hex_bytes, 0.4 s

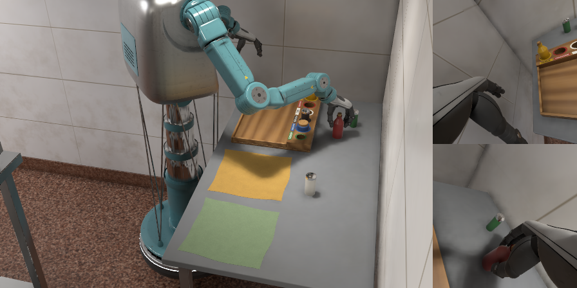R 426 1087 1696, 0 100 0, 99 0 16, 34, tips 15 20 125, 22 69 126, 4 68 126. L 100 980 2075, 1 100 1, -91 1 -42, 96, tips 15 12 123, 21 -106 124, 4 -106 125. Base. Camera 1147, -2 57 82, 100 3 0

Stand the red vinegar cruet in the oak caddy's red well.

800800800800800800D4D81B9067997F47537B67FF7BC7D6800800800800800800000800800800800800800800800800800800800
